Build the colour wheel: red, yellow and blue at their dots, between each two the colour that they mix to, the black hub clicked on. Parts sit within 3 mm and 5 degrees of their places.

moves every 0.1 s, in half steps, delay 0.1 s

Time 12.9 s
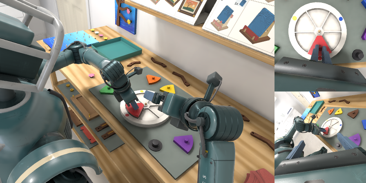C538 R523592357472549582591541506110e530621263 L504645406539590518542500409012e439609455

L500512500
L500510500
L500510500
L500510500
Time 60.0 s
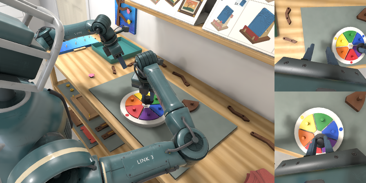C538 R517637414512595528593499463024e536607330 L490624455539591515536500407040e402601469

R500526518
R500516506
R500510500
R500506500
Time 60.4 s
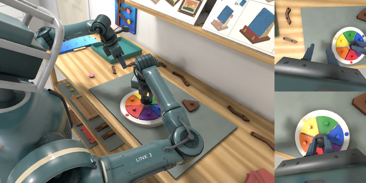C538 R516642418512595530593500464024e535610334 L490624455539591515536500407040e402601469

hold
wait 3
R500502500
R500506500
R500510500
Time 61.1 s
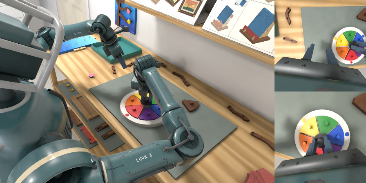C538 R516642418512595530593500464024e535610333 L490624455539591515536500407040e402601469

R500510500
R500510500
R500512500
R500512500
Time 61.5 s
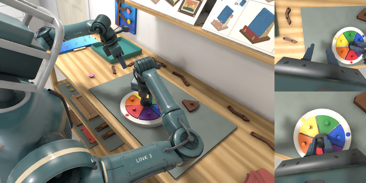C538 R516644418512595530593500464024e535611333 L490624455539591515536500407040e402601469

R500512500
R500512500
R502512499
R502512499
